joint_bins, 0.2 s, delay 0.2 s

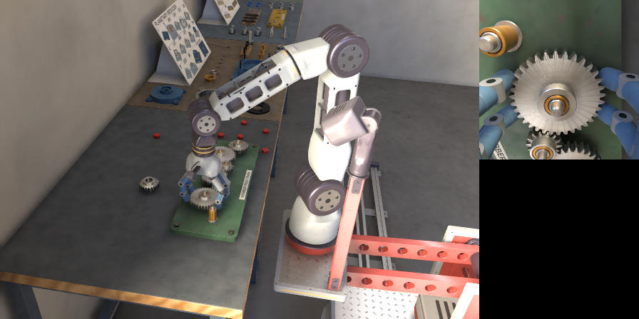R joints -24 -5 125 0 60 33, 638 143 40, 0 0 -100, 99 -16 0, 75, tips 19 -47 147, 18 44 147, -18 44 147, -18 -47 147. Torso joints 185. Base. Camera 403 1109 826, 12 -82 -55, -99 -17 3

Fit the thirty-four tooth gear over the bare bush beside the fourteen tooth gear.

128 127 127 128 129 128 177 128 124 128 128 133 128 128 133 128 128 123 128 128 128 128 128
